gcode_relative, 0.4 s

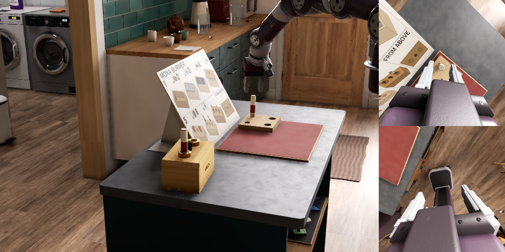R 344 -67 1139, 0 0 -100, 0 -100 0, 94. L 700 212 999, 41 -11 -91, -26 -96 0, 42. Base. Camera -934 1178 1495, 87 -38 -32, -40 -92 -1

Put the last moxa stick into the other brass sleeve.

T2 G91 G1 X-0.3 Y-1.4 Z-30.2 A0.0 B0.0 C0.0 S38.6
